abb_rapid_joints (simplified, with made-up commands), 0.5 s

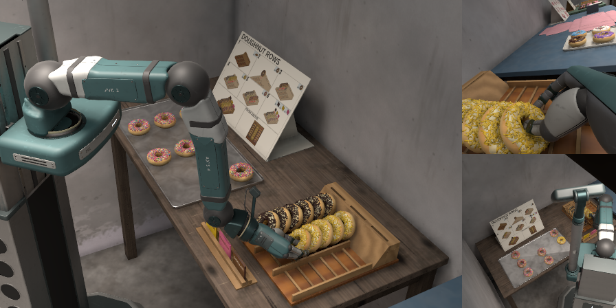R joints -4 75 100 -58 69, 673 76 833, 58 60 -55, 71 -70 -2, 11, tips 15 29 124, 15 65 125, 7 45 65. Torso joints 753. Base. Camera 836 -1047 1903, -25 78 -57, 95 31 1
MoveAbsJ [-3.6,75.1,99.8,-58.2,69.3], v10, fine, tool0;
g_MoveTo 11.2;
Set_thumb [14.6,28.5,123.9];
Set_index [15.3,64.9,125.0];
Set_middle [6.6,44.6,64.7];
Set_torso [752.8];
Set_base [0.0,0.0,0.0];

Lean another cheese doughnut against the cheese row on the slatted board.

MoveAbsJ [-3.6,75.6,99.4,-58.3,69.2], v10, fine, tool0;
g_MoveTo 0.0;
Set_thumb [15.2,30.7,123.9];
Set_index [15.3,63.0,125.0];
